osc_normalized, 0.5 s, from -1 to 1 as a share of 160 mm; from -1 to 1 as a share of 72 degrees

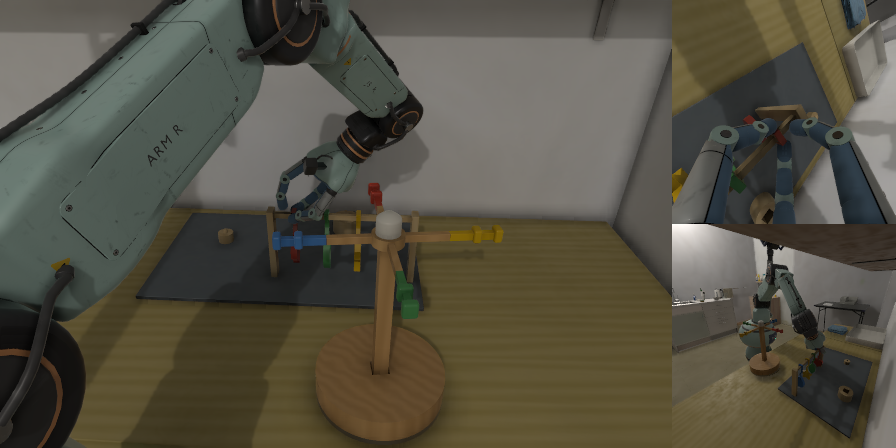R 484 -286 150, 19 64 -74, 94 9 33, 19, tips 0 -18 146, 14 8 146, -16 10 146. Base. Camera -265 -177 550, 84 -21 -50, -25 -97 0

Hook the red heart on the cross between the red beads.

[-0.002, 0.002, 0.035, 0.000, 0.000, 0.000, 0.97, 0.000, 0.000, 0.000, 0.000, 0.000, 0.000, 0.000, 0.000, 0.000, 0.000, 0.000, 0.000]
